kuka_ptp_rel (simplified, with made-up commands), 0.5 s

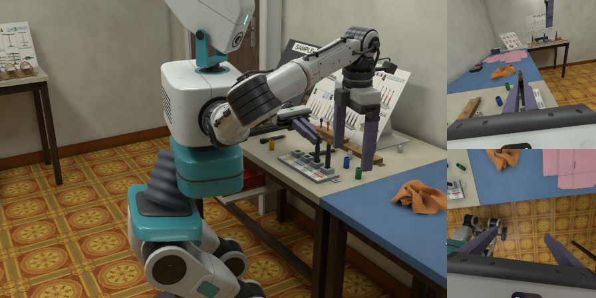R joints 13 118 12 112 126 -102 25, 306 -404 242, 0 0 -100, 0 -100 0, 128. L joints 55 63 -72 125 -61 20 -52, 409 17 106, 24 -94 -26, -97 -25 -1, 12. Torso joints 194. Base. Camera -241 -1393 718, 22 90 -39, 97 -24 -2

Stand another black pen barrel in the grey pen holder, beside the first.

L: PTP_REL {A1 -1.96, A2 -0.57, A3 0.38, A4 -0.86, A5 0.57, A6 -0.17, A7 -2.32}
L: GRIP(0.0)
